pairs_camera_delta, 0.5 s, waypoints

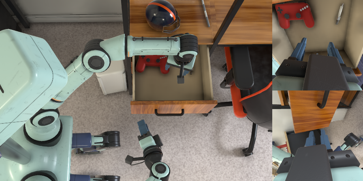R 26 138 1125, -23 -65 72, 38 63 68, 20. L 163 -88 1152, -3 26 97, 95 30 -5, 64. Camera 1795, 0 -30 -96

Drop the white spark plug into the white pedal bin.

R: rotation rx=+0.0 ry=+0.0 rz=+0.0 | L: position x=+59 y=-15 z=+51 rotation rx=+7.5 ry=+3.2 rz=-5.6
